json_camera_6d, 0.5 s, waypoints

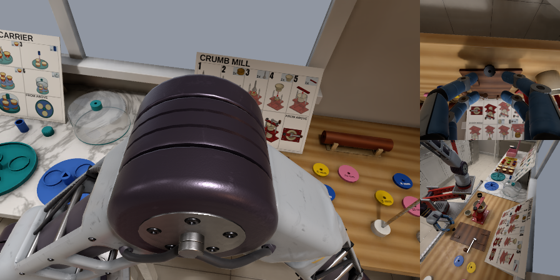R 200 242 669, -3 5 100, -100 -6 -3, 38, tips 18 -27 146, 18 27 147, -18 26 146, -18 -27 147. Base. Camera 708, 7 -66 -75
{"arm": {"position": [0.200, 0.242, 0.669], "rotation": [-0.057, 0.997, -0.048, -0.998, -0.059, -0.029], "gripper": 0.038, "thumb": [0.018, -0.027, 0.146], "index": [0.018, 0.027, 0.147], "middle": [-0.018, 0.026, 0.146], "ring": [-0.018, -0.027, 0.147]}, "base": [0.000, 0.000, 0.000]}

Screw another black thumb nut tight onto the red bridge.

{"arm": {"position": [0.198, 0.241, 0.706], "rotation": [-0.046, 0.998, -0.043, -0.999, -0.046, -0.001], "gripper": 0.014, "thumb": [0.018, -0.013, 0.143], "index": [0.018, 0.007, 0.141], "middle": [-0.018, 0.007, 0.141], "ring": [-0.018, -0.007, 0.141]}, "base": [0.000, 0.000, 0.000]}
